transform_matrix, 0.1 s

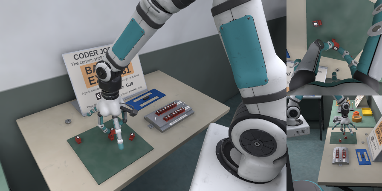R 502 -56 70, -1 0 -100, 87 50 -1, 85, tips 0 -16 147, 112 -36 129, 11 14 148, -69 95 129, -112 -36 129. Camera 174 427 604, 33 -77 -55, -90 -43 6
matrix: -0.501 0.866 -0.007 0.502 0.866 0.501 -0.002 -0.056 0.002 -0.007 -1.000 0.070; gripper: 0.085; thumb: 0.000 -0.016 0.147; index: 0.112 -0.036 0.129; middle: 0.011 0.014 0.148; ring: -0.069 0.095 0.129; little: -0.112 -0.036 0.129

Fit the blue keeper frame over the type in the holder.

matrix: -0.279 0.960 -0.002 0.520 0.960 0.279 0.005 -0.041 0.005 0.000 -1.000 0.063; gripper: 0.083; thumb: 0.000 -0.015 0.146; middle: 0.009 0.013 0.147
